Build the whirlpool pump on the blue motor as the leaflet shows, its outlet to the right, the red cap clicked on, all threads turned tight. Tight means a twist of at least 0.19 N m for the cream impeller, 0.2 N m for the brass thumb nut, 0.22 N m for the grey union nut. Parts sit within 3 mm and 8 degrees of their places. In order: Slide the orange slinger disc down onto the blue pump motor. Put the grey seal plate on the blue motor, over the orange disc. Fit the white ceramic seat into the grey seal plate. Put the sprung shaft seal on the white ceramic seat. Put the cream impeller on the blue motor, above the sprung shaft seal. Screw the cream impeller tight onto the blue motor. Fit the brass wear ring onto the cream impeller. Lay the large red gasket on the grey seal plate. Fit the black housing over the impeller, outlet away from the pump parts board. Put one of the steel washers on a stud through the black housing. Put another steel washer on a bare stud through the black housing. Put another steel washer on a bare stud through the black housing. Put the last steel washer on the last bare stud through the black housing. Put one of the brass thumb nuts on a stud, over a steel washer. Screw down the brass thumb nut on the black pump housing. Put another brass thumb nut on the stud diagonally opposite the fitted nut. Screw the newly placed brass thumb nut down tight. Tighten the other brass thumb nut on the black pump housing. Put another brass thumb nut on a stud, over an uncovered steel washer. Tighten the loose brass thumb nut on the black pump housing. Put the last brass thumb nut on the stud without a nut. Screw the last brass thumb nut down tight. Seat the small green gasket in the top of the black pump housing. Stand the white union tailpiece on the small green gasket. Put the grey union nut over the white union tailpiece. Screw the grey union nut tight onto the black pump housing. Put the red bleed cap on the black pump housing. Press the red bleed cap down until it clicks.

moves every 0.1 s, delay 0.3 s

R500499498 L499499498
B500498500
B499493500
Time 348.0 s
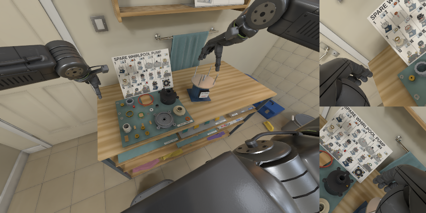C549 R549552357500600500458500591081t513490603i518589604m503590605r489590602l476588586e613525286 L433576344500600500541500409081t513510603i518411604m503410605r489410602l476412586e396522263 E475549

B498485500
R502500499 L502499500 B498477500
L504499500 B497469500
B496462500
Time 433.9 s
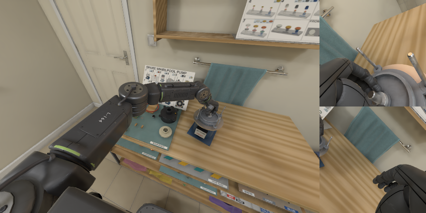C542 R619556290500600500531500595081t513490603i518589604m503590605r489590602l476588586e618529194 L571608358508600494408505460018t512478605i520447606m505446605r492466556l482467550e477556325 E518542

Lt500497499i500504499m500503499r500500498
Lt500496499i499505499m500504499r500500498l501499498
Lt501495498r500500498l501499498
Li499504499r500500498
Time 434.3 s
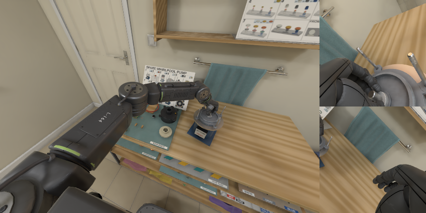C542 R619556290500600500531500595081t513490603i518589604m503590605r489590602l476588586e619529194 L571608358508600494408505460012t513472604i520447605m505447605r492466552l482467547e477556325 E518542

Lt500497499i500502499m500502499r500500499
Lt500500501i501500500m500500499r500500501l500501501
Lt500501500i500499500m500499500
Lt500502500i500498500m500498500
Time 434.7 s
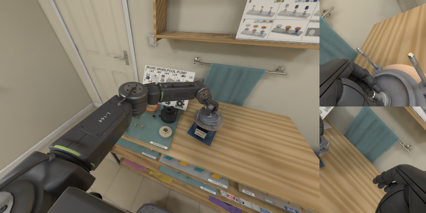C542 R619556290500600500531500595081t513490603i518589604m503590605r489590602l476588586e619529194 L571608358508600494408505460012t513472604i520448605m505447605r492466550l483466545e477556325 E518542

Lt500503500i500497500m500497500
Lt500504500i500497500m500496500
Lt500511501i500493500m500493501r500500502l500500501
Lt500513501r500500503l500500502
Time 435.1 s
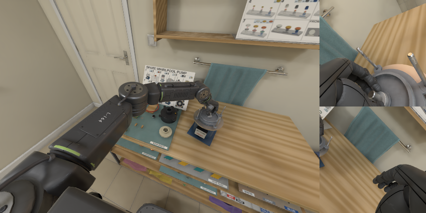C542 R619556290500600500531500595081t513490603i518589604m503590605r489590602l476588586e619529194 L571608358508600494408505460014t513472604i520446605m505446605r492466551l482467546e477556325 E518542

Lt500513501l500500502
Lt500505500l500500502
Lt500499500r500500502
Ll500500502
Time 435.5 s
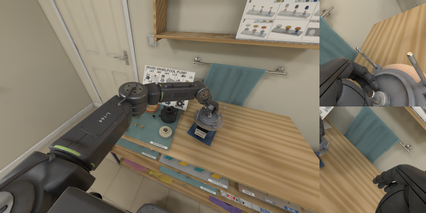C542 R619556290500600500531500595081t513490603i518589604m503590605r489590602l476588586e618529194 L571608358507600494408504460030t512482604i520440605m505439606r492466553l482467548e477556325 E518542

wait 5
L499499499501500501500
L499499499501500502500
L499498498502500503500
L500498497502500503500
L500499494503500503500
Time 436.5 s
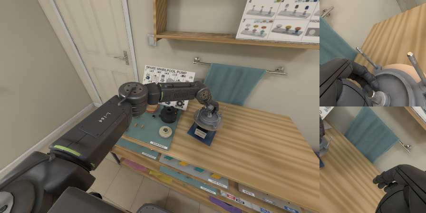C542 R619556290500600500531500595081t513490603i518589604m503590605r489590602l476588586e619529194 L571608358507600494408504460032t513483604i520439605m505439606r492466556l482467550e477556325 E518542

L501499492502500503500
L501500490502500503500
L501500489502500502500
L502500488502500502500
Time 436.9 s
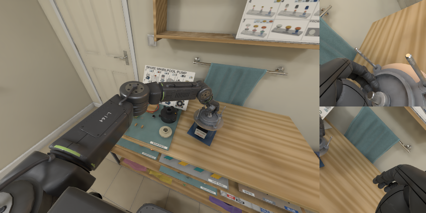C542 R619556290500600500531500595081t513490603i518589604m503590605r489590602l476588586e618529194 L571608358504600496408502461032t513483604i520439605m505439606r492466556l482467550e478555325 E518542

L502501488
L502503490501500501500
L501504493501500501500
hold
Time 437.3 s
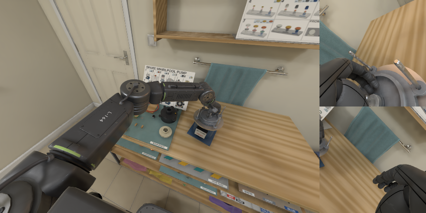C542 R619556290500600500531500595081t513490603i518589604m503590605r489590602l476588586e618529194 L572608355501600498408501461032t513483604i520439605m505439606r492466556l482467550e479553325 E518542

hold
hold
hold
hold
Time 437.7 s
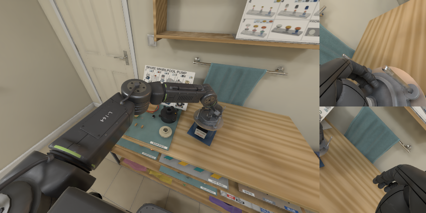C542 R619556290500600500531500595081t513490603i518589604m503590605r489590602l476588586e618529194 L573610353500600499408500461032t513483604i520439605m505439606r492466556l482467550e480553324 E518542

L499499498
Lm500499499
L500499498
L500499498
hold
L500499498m500500501
L500499498
hold
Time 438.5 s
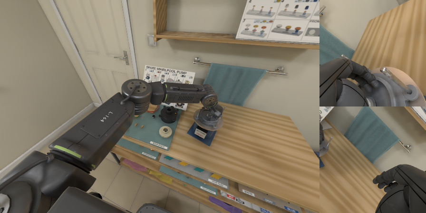C542 R619556290500600500531500595081t513490603i518589604m503590605r489590602l476588586e618529194 L573610352500600500408500461032t513483604i520439605m505438605r492466556l482467550e480553324 E518542

L500499498m500501500
L500499498
L501499498i500499500
hold
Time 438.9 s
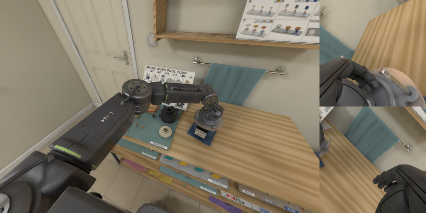C542 R619556290500600500531500595081t513490603i518589604m503590605r489590602l476588586e618529194 L573610352500600500408500460032t513483604i520439605m505438606r492466556l482467550e480553324 E518542

hold
L500499498
hold
Li500497501
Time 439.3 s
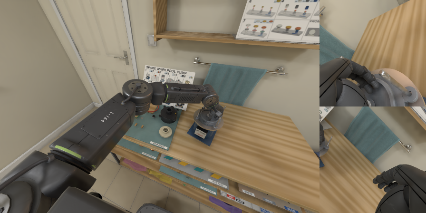C542 R619556290500600500531500595081t513490603i518589604m503590605r489590602l476588586e619529194 L574610352500600500408500460031t513483604i520440605m505438605r492466556l482467550e481553324 E518542

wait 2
L498495499i501496500
L496489501
L496482502i502496500e497488500
L495478503i501498500
L495477505i500501500
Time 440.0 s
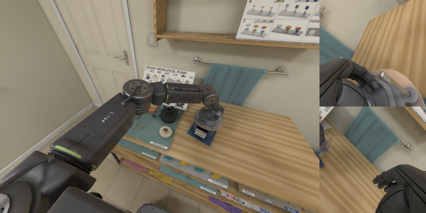C542 R619556290500600500531500595081t513490603i518589604m503590605r489590602l476588586e619529194 L574609352500600500408500460032t513483605i519439605m505438605r492466556l482467550e481553324 E518542

L495479507i499502500
L495485507
Li500501500
hold
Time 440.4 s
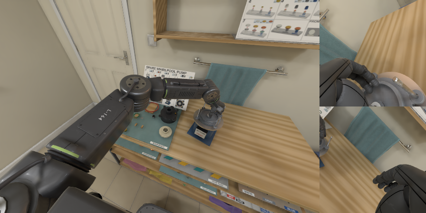C542 R619556290500600500531500595081t513490603i518589604m503590605r489590602l476588586e618529194 L573603353500600500408500461033t513483604i520437605m505438605r492466556l482467550e480549324 E518542

hold
L499498499
hold
L499496499t500501500i500499500m500499500
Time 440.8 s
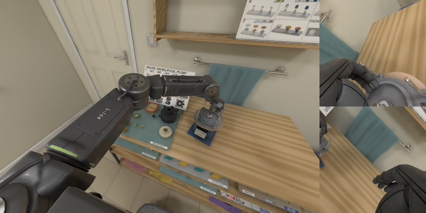C542 R619556290500600500531500595081t513490603i518589604m503590605r489590602l476588586e618529194 L572600355500600500408500461032t513483604i520438605m505438605r492466556l482467550e479548324 E518542

L498484499
L496470501
L487465508500497500500
L475470517500495500500
L462488527500491500500
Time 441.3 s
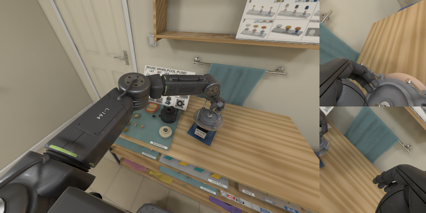C542 R619556290500600500531500595081t513490603i518589604m503590605r489590602l476588586e618529194 L572598355500600500408500460034t513483604i520437605m505438606r492466556l482467550e479547324 E518542

L451507534500489500500e464499510
L444522537500488500500e460506511
L440529537500487500500e458508510
L438532535500487500500e457510508
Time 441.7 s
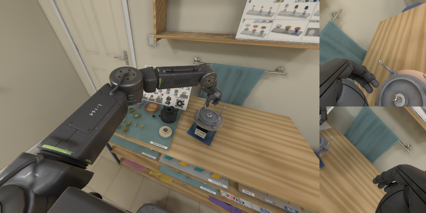C542 R619556290500600500531500595081t513490603i518589604m503590605r489590602l476588586e618529194 L565590360500600500411500455034t513484604i520437605m505437606r492466556l482467550e474543326 E518542

L437532533500487500500
L436533530500487500500
L435533528500487501500
L434533525500487501500e459511500
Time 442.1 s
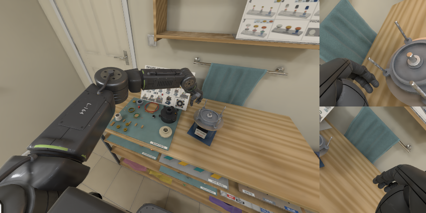C542 R619556290500600500531500595081t513490603i518589604m503590605r489590602l476588586e619529194 L548599372500600500417500444034t513484604i520437605m505437606r492466556l482467550e461545329 E518542

L433533524500487501500e460511498
L432533521500486500500e461510497
L432534518500486500500
L432533516500486500500
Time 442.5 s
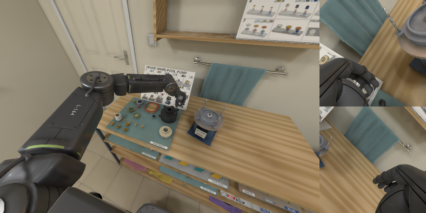C542 R619556290500600500531500595081t513490603i518589604m503590605r489590602l476588586e619529194 L528609381500600500426500433034t513484604i520437605m505437606r492466556l482467550e448548330 E518542

L433533513500487500500
L437531510500488500500
L443529507500489500500
L457529504500491500500e482510494
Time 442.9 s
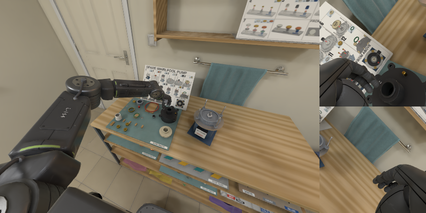C542 R619556290500600500531500595081t513490603i518589604m503590605r489590602l476588586e619529194 L508619387500600500437500423034t513484604i520437605m505437606r492466556l482467550e435552328 E518542

L470527502e491510497
L483520501
L492512500
hold
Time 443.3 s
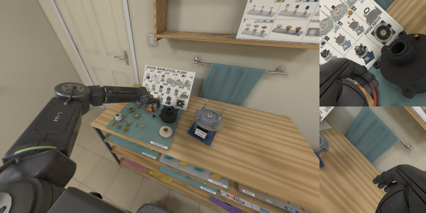C542 R619556290500600500531500595081t513490603i518589604m503590605r489590602l476588586e619529194 L492629389501600500446500416034t513484604i520437605m505437606r492466556l482467550e426556326 E518542

hold
hold
hold
hold
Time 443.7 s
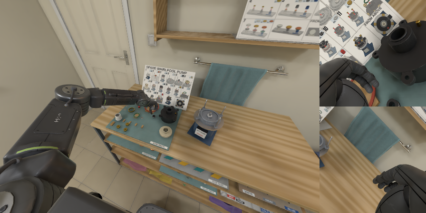C542 R619556290500600500531500595081t513490603i518589604m503590605r489590602l476588586e619529194 L489633390500600500447500415034t513484604i520437605m505437606r492466556l482467550e424558325 E518542

hold
L500499499
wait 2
L500509500500499501500
L500519500
L500528500
L500530499
L500527499501500500500
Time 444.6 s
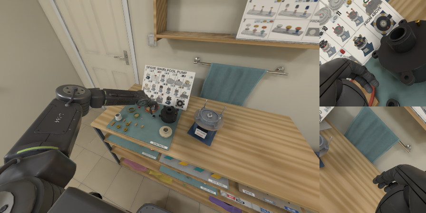C542 R619556290500600500531500595081t513490603i518589604m503590605r489590602l476588586e619529194 L489634390500600500448500415034t513484604i520437605m505437606r492466556l482467550e425558325 E518542

L500521499
L499514499
hold
hold
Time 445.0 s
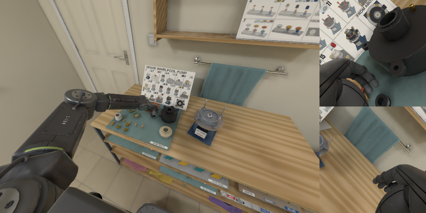C542 R619556290500600500531500595081t513490603i518589604m503590605r489590602l476588586e619529194 L489643390499600500448499415034t513484604i520437605m505437606r492466556l482467550e428563326 E518542

hold
hold
Lt500497500i500503500m500503500
Lt500495500i500505500m500505500
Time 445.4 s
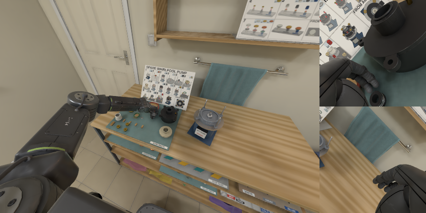C542 R619556290500600500531500595081t513490603i518589604m503590605r489590602l476588586e619529194 L489646390499600500448500415034t513484604i520437605m505437606r492466556l482467550e428565326 E518542

Lt500495500i500505500m500506500
Lt500495500i500506500m500506500
Lt500496500i500506500m500506500
Lt500496500i500506500m500506500
Lt500496500i500506500m500506500
Lt500501500i500506500m500501500
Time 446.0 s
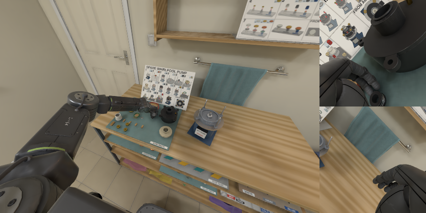C542 R619556290500600500531500595081t513490603i518589604m503590605r489590602l476588586e619529194 L489646390499600500448500415023t513479604i520443605m505443606r492466556l482467550e429565326 E518542

Lt500497499i499502499m500502499
Lt501491498i499502499m500504498r500500498l500500499
Lt501489497l501500498
Lt501492498r500500497
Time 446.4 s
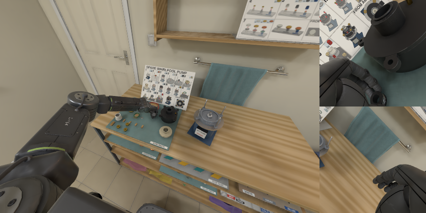C542 R619556290500600500531500595081t513490603i518589604m503590605r489590602l476588586e619529194 L489646390499600500448500415017t513478605i520448606m505448606r492466556l482467550e429565326 E518542

Li500503499l501500498
Lt500494499r500500498l500500498
Lr500500498l500500498
hold
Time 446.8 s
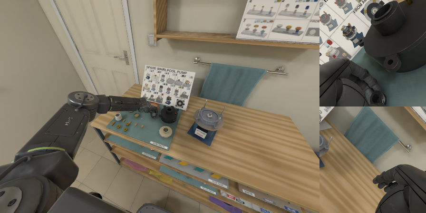C542 R619556290500600500531500595081t513490603i518589604m503590605r489590602l476588586e619529194 L489646390499600500448500415016t513476604i520448606m505448606r492466554l482467549e429565326 E518542

hold
L502485499t500493498r499499498l500499499
L507470498500501500500
L518455498500504500500e503475504
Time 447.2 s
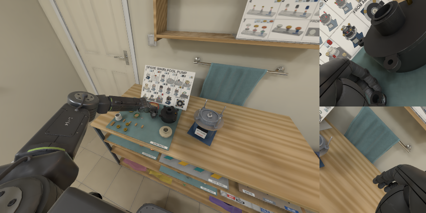C542 R619556290500600500531500595081t513490603i518589604m503590605r489590602l476588586e619529194 L489646390499600500448500415016t513476605i520448605m505448606r492467551l482467547e429565326 E518542

L531447496500507500500
L541443494500509500500
L548443492500510500500
L552444490500511500500
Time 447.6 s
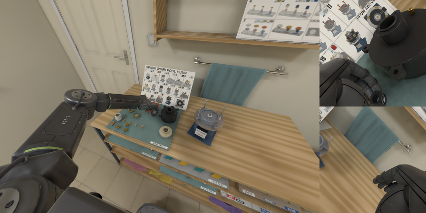C542 R619556290500600500531500595081t513490603i518589604m503590605r489590602l476588586e619529194 L491639390499600500447500415016t513476604i520448605m505448606r491466550l482466546e428562326 E518542

L554446488500511500500
L555447486500512500500e531479505
L556449484500512499500e535480505
L558452482500512499500e537481503
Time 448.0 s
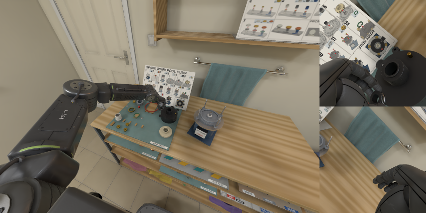C542 R619556290500600500531500595081t513490603i518589604m503590605r489590602l476588586e619529194 L505622388499600501439500421016t513476604i520448605m505448606r491466550l482466546e433554328 E518542

L559455479499513499500e541482502
L561458477500513500500
L562462474500513500500
L563466470500513500500
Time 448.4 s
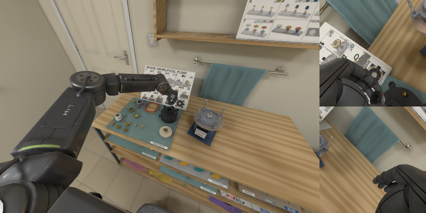C542 R619556290500600500531500595081t513490603i518589604m503590605r489590602l476588586e619529194 L522607384499600501430500429016t513476604i520448605m505448606r491466550l482466546e442547329 E518542

L563470467500514499500
L563475464500514499500
L561479463500514499500e549495489
L557485462500513499500
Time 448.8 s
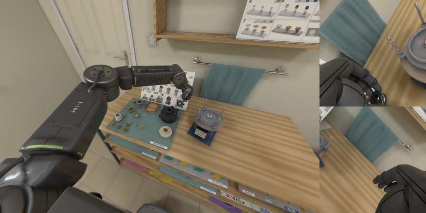C542 R619556290500600500531500595081t513490603i518589604m503590605r489590602l476588586e619529194 L541595377499600500421500439016t513476604i520448605m505448606r491466550l482466546e456543329 E518542

L550491465500512499500
L539501471501509499500
L526509479500506500500
L514511488500504500500
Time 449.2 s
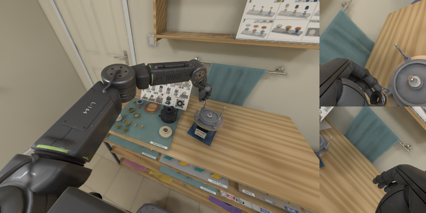C542 R619556290500600500531500595081t513490603i518589604m503590605r489590602l476588586e619529194 L560588366500600500412500452016t513476604i520448605m505448606r491466550l482466546e470541326 E518542

hold
L501503497
hold
hold
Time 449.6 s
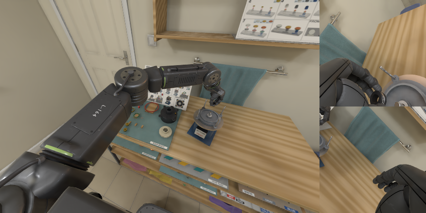C542 R619556290500600500531500595081t513490603i518589604m503590605r489590602l476588586e618529194 L571589359499600500409500459016t513476604i520448605m505448606r491466550l482466546e479543324 E518542

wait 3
L498499499
hold
hold
L498499499
L498501499
L498504499
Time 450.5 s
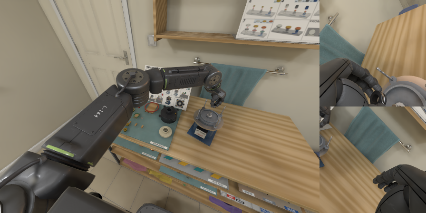C542 R619556290500600500531500595081t513490603i518589604m503590605r489590602l476588586e619529194 L571590358500600500408500460016t513476604i520448605m505448606r491466550l482466546e479544324 E518542

L498506499501500500500
L498507499
L498507499
L498507499
L498507500
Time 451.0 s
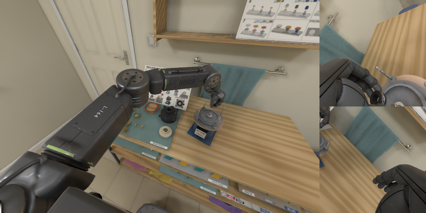C542 R619556290500600500531500595081t513490603i518589604m503590605r489590602l476588586e619529194 L571591358500600500408500460016t513476604i520448605m505448606r491466550l482466546e479544324 E518542

L498507500
L498507499
L498506499
L498506499
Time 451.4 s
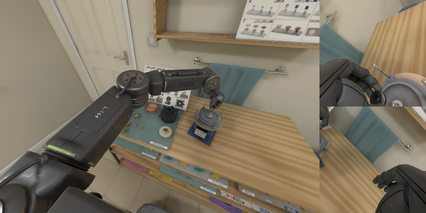C542 R619556290500600500531500595081t513490603i518589604m503590605r489590602l476588586e619529194 L571594358500600501408500460016t513476604i520448605m505448606r491466550l482466546e479545324 E518542

L498506499
L498507499
L499507499
L499507499
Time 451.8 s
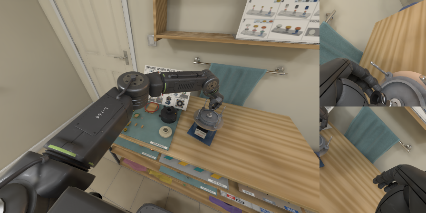C542 R619556290500600500531500595081t513490603i518589604m503590605r489590602l476588586e619529194 L571596358500600501408500460016t513476604i520448605m505448606r491466550l482466546e479546324 E518542

L499507499
L498507499
L498507499
L498506499
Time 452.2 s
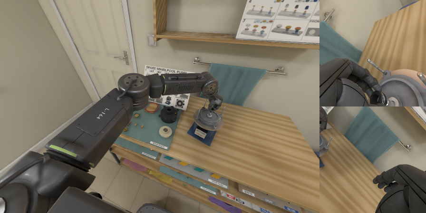C542 R619556290500600500531500595081t513490603i518589604m503590605r489590602l476588586e619529194 L571599358500600501408500460016t513476604i520448605m505448606r491466550l482466546e479548324 E518542

hold
L499503499
L499502499
L499502499
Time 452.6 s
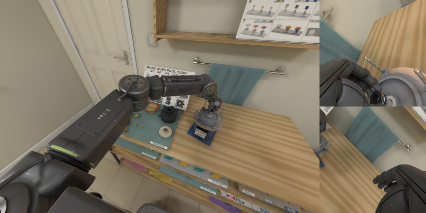C542 R619556290500600500531500595081t513490603i518589604m503590605r489590602l476588586e619529194 L571601358500600501408500460016t513476604i520448605m505448606r491466550l482466546e479549324 E518542

L498502499
L498502499
L498502499
L498503499
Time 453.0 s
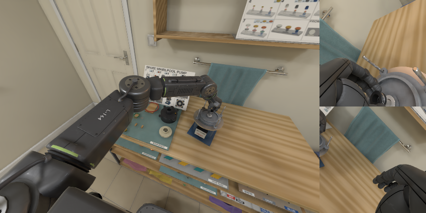C542 R619556290500600500531500595081t513490603i518589604m503590605r489590602l476588586e618529194 L571602358500600501408500460016t513476604i520448605m505448606r491466550l482466546e479550324 E518542

L498505499e502501499
L498507499e502502499
L499508499t500493499i499504499m500505498r500499499l500499499e502502498
L499507499t500492498l500499498
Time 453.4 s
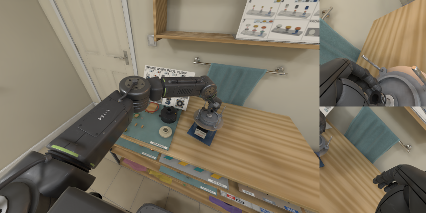C542 R619556290500600500531500595081t513490603i518589604m503590605r489590602l476588586e619529194 L571603358500600501408500460016t513476604i520448605m505448606r491466550l482466546e479550324 E518542

L498507499
L498505499t501492498r500499499
L498504499r500499499
hold
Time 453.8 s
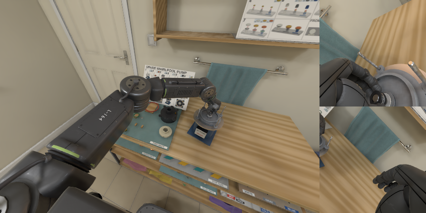C542 R619556290500600500531500595081t513490603i518589604m503590605r489590602l476588586e618529194 L571605358500600501408500460015t513476604i520448605m505448606r492465549l482465544e479550324 E518542

L498502499
hold
hold
hold
